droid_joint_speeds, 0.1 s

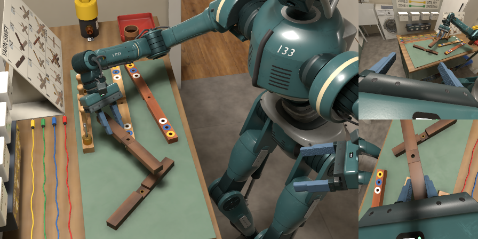R joints 46 36 -30 82 -96 101 -69, 503 -203 108, -9 56 -83, 99 15 -1, 31. L joints -41 51 79 132 125 -74 142, 297 345 330, 64 -66 -39, -75 -66 -12, 110. Torso joints 438. Base. Camera 937 876 1221, -38 -62 -69, -85 52 0

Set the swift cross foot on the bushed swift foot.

[0.47, -0.62, -0.41, -0.63, -0.14, 0.05, -0.30, 1.00, 0.00, 0.00, 0.00, 0.00, 0.00, 0.00, 0.00, 0.00, 0.000, 0.000, 0.000, 0.00]
